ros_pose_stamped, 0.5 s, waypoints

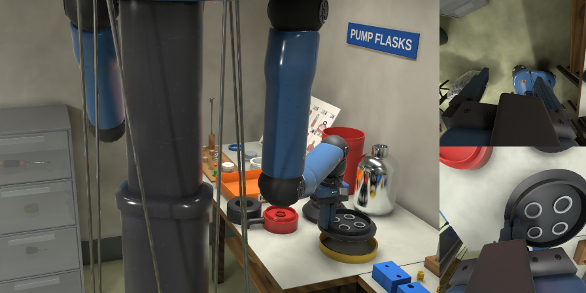R 355 -325 76, 0 -1 -100, 50 -87 0, 7. L 538 369 227, 0 0 -100, 0 -100 0, 94. Base. Camera -929 -258 735, 93 18 -33, 19 -98 2
right_pose: {position: {x: 0.3547, y: -0.3248, z: 0.0760}, orientation: {x: 0.966, y: 0.259, z: -0.001, w: 0.003}}
right_gripper: {position: 0.0066}
left_pose: {position: {x: 0.5376, y: 0.3686, z: 0.2269}, orientation: {x: -1.000, y: 0.000, z: 0.000, w: 0.000}}
left_gripper: {position: 0.0940}
base: {forward: 0.0000, left: 0.0000, turn_left: 0.000}

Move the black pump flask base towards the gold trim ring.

right_pose: {position: {x: 0.2683, y: -0.1830, z: 0.0676}, orientation: {x: 0.966, y: 0.260, z: 0.000, w: 0.001}}
right_gripper: {position: 0.0001}
left_pose: {position: {x: 0.5375, y: 0.3686, z: 0.2270}, orientation: {x: -1.000, y: 0.000, z: 0.000, w: 0.000}}
base: {forward: 0.0001, left: 0.0001, turn_left: 0.000}
